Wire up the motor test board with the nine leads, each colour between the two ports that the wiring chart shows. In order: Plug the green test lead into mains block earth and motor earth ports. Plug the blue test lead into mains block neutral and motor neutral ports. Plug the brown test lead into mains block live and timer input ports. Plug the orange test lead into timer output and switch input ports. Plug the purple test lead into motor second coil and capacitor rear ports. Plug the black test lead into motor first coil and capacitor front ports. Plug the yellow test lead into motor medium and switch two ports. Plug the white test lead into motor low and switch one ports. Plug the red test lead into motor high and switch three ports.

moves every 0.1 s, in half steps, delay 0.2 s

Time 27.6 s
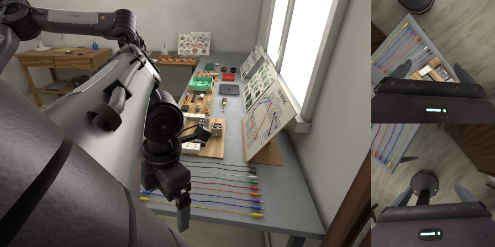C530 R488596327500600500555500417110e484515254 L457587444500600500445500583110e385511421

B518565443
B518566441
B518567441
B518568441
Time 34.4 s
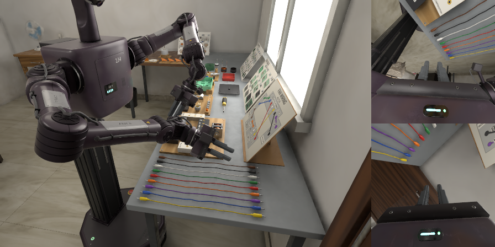C530 R544618397588541476540460582021e435566349 L480612445444580477553513416021e502529536

R560512530472462535500 L456520452485544507500e515500405
R562510529476460533500 L458520451487542506500
R559508528479460532500 L458520453488538508500
R554506526480462529500 L463520458489534510500
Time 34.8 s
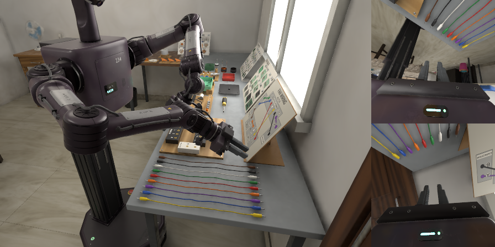C530 R557621402582557489524485596021e445563357 L472616435436576488525507403021e506529516

R543504522484466523500 L471516465490528507500
R533504518490474516500 L477512475492520506500
R516500510495486509500 L485504487495510504500
L494500496
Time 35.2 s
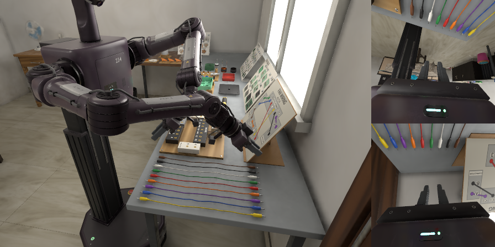C530 R568623407572570500500499600021e454559368 L466620427430571498503500400021e506532501

hold
hold
hold
hold
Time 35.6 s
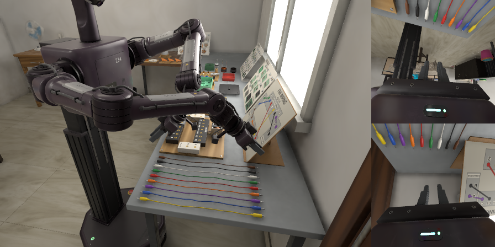C530 R568623408571571501498500600021e455559369 L465620426429570498502500400021e506533500

hold
R496496502
hold
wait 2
R498502501 L498502501
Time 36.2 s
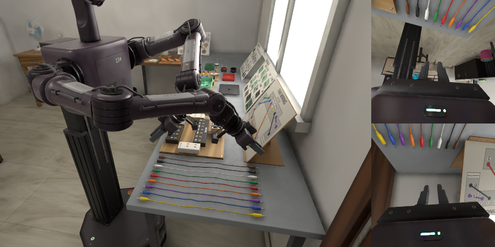C530 R568622408571571501498500600021e455559368 L465620426429570498502500400021e506533500

R498512501e504514505 L498512501e497510495
R496526502e504530505 L498526501e497524495
R498538501e503542505 L496538502e499538494
R497544499e503544505 L498546501e501544493
R498544501e503544505 L499546503e501544493
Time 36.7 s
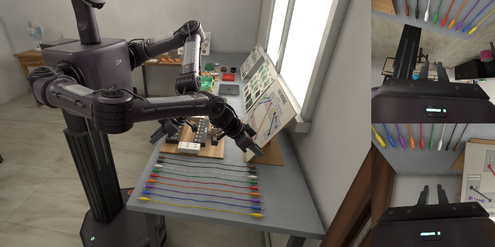C530 R568627408571571501498500600021e455564369 L465625426429570498502500400021e506537500

R496534502e503536505 L499534503e500536496
R496528502e504532505 L498528501e498532496
R496532502e504538505 L496532502e498536496
R498536501e503542505 L496536502e500540496
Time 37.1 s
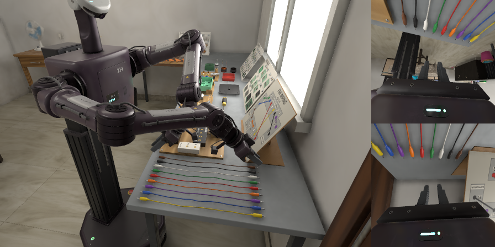C530 R568636408571571501498500600021e455572369 L466634426429570498502500400021e506546499

R498532501e503536505 L498532501e500536496
R498528501e504532505 L500530500e498532496
R496532502e503538505 L498534501e498538496
R496536502e503542505 L496536502e500542496
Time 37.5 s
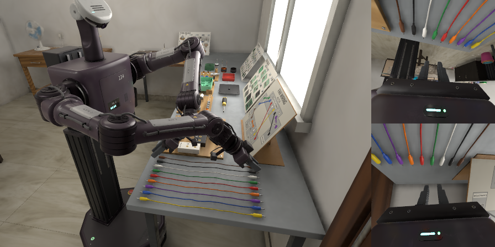C530 R568644408571571501498500600021e455579369 L465643426429570498502500400021e506553499

R497536499e503540505 L498534501e500538496
R497532499e503536505 L500532500e498536496
R498530501e503538505 L498530501e497536499
R498520501e503532505 L496522502e497530499
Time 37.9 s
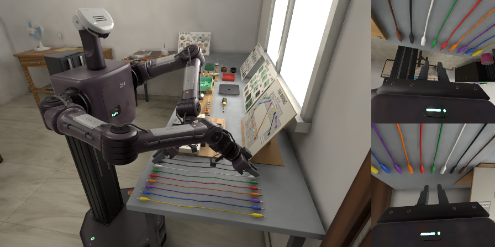C530 R568652408571571501498500600021e455588369 L465650426429570498502500400021e506561499

Re503516505 Le499516498
hold
hold
L498502501
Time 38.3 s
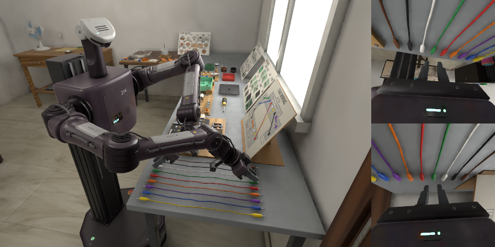C530 R568655408571571501498500600021e455591368 L465653426429570498502500400021e506565500

hold
R498502501 L498502501
R500512504 L499514503
R501522506498500501500 L499530503499502498500
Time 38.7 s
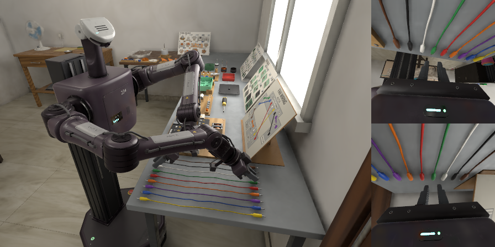C530 R568655407571571501498500600021e455592369 L465653426429570498502500400021e506565500

R501528506 L501536502
R499528503 L500534500
R496522502 L498528501
R496514502 L496520502
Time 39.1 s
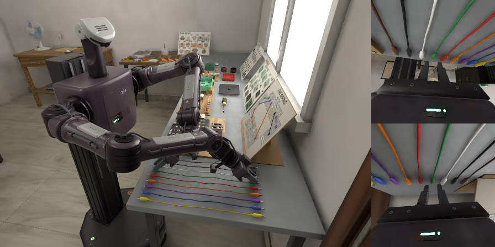C530 R569661408570571501498500600021e456594370 L466660426429571499501499400021e507569497

L496510502
R498504501
hold
R498504501500500500479 L498506501502500499479
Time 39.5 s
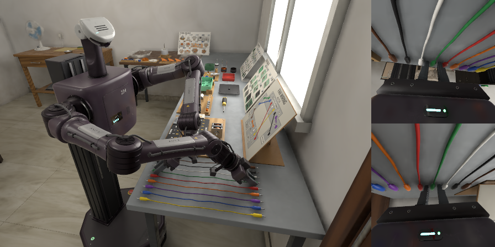C530 R569663409571571501498501600021e456595370 L466663426429571499501499400021e507570497

hold
hold
hold
hold
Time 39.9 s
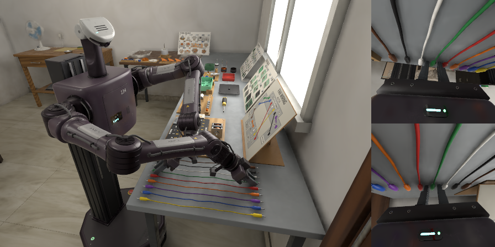C530 R569663409571570501498500600021e456595370 L466663426429571499501500400011e507570496

hold
hold
hold
R497488495510506502500 L497486503489502496500
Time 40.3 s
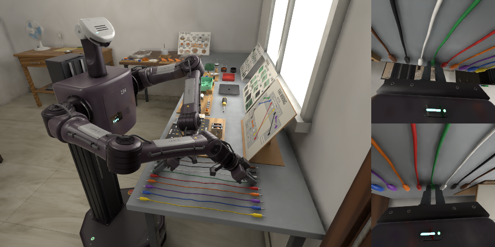C530 R569663409571570501498500600010e456595371 L466663426429571499501500400010e507570496

R496470495522514505500 L499468507476504491500
R492456497534522506500 L505454515465508486500
R484454494541530507500 L511452528456512481500
R477454489544532510500 L518450538454514477500
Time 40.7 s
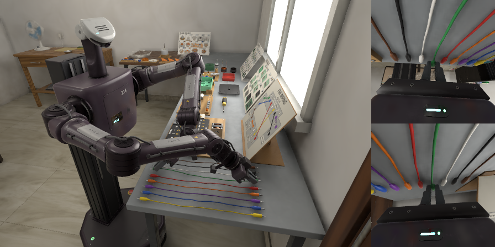C530 R568657408568573506512481597010e454595368 L467656429435575487496480402010e507565506

R473452484545532512500 L526450547455514474500
R465448486545532512500 L537448556457516474500
R458448486545534512500 L544444561459518473500e466504631
R450446488543534513500 L552442564462520469500e462528632
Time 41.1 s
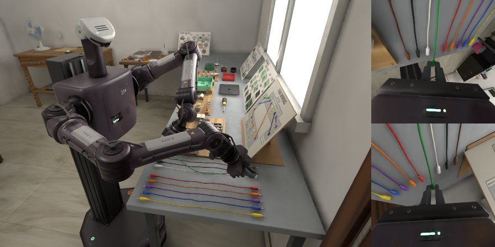C530 R562647405565575514534455582010e450596362 L473646438447579469481453414010e502557531

R444446493544534515500 L561442564463520467500e452538621
R438444500544534515500 L570444560466522465500e451536600
R434446504542534516500 L577446557469522466500e455540578
R432448514541534516500 L584448549471524465500
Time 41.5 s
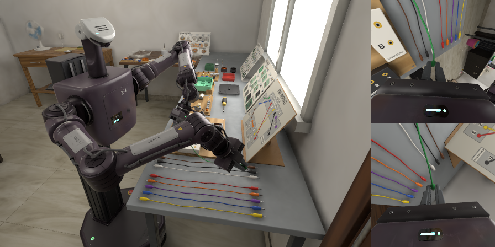C530 R550635403562575523558437551010e442597355 L486634452461579453455439435010e491565559

R433452522541536516500 L592452541472524462500
R437456531543536517500 L593458530476526463500
R443460539543534517500e487500491 L591462520478528462500
R450466545542536518500e489482490 L588470510480528461500
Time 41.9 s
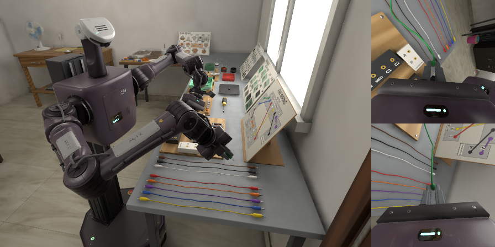C530 R536624408560574530575435511010e436598350 L505623461473577442428444459010e483571569

R460472552541536516500e497488497 L585480503480528461500e514498487
R468482555541536516500 L578488497482530462500
R479490554542536518500e510506508 L569496492484530461500
R489496552540536519500e512494508 L558498487484532461500
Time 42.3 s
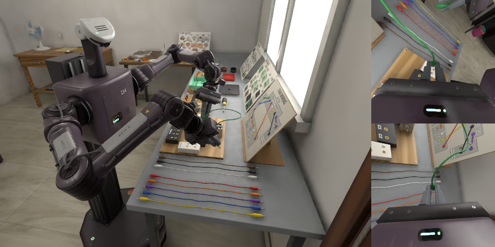C530 R527618418559572536580448471010e435597349 L524618463481574435408464485010e486570567

R494498549540536519500 L546498485484532461500
R500498542539534517500 L535498486487532462500
R503498534536532516500 L526498490490530465500e514502487
R503498525531526514500 L518498492493524470500
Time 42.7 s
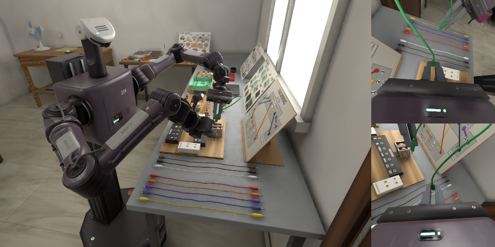C530 R526618429559569541574474437010e438598351 L536618460486571431401493512010e488568563

R502500519522520510500 L510498493494518478500
R501498511511512506500 L505496496496510486500
L499498498
hold
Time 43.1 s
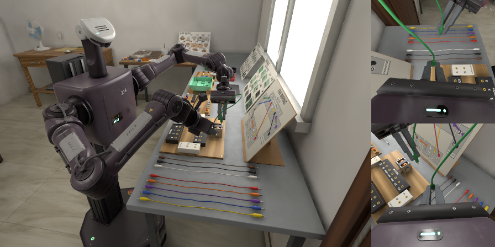C530 R527618434560567543564492424010e440601353 L539618459489570430404510526010e489568562

hold
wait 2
R497500497 L495496498
hold
hold
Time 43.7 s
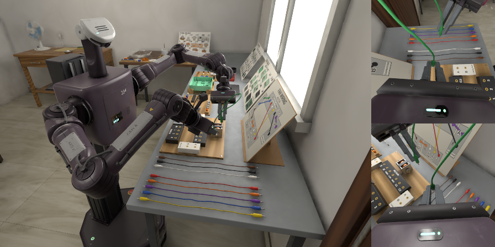C530 R527618433560567543564492423010e440600353 L539618459489570430404511526010e489568562

hold
B499500503
B498502513
B495504528
B493506542
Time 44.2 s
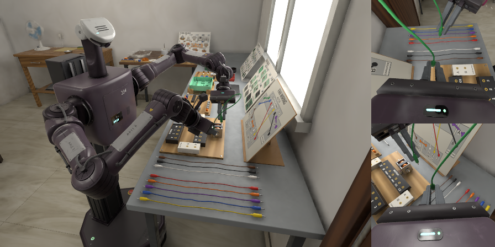C530 R528618434560567544565492424010e442601354 L539618460489570430404510525010e488568564

B491507553
B489508562
R497498499 B487509569
B487509571
